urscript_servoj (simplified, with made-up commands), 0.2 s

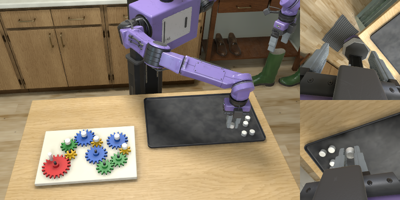R joints 105 21 64 56 -37 -97 104, 647 -181 957, 1 0 -100, -70 -71 0, 21. L joints 147 20 30 78 -2 -97 53, 556 212 1124, 0 0 -100, 0 -100 0, 94. Torso joints 729. Base. Camera 1094 -1007 1912, -55 48 -68, 66 75 -1
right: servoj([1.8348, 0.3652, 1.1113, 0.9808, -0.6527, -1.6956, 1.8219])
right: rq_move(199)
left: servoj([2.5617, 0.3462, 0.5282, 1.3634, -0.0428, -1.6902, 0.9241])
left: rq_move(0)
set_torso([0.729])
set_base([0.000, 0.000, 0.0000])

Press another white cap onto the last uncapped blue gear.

right: servoj([1.9432, 0.5707, 1.0689, 1.2121, -0.6549, -1.7044, 1.8307])
right: rq_move(255)
left: servoj([2.5613, 0.3448, 0.5286, 1.3621, -0.0424, -1.6908, 0.9247])
set_base([0.000, 0.000, 0.0003])
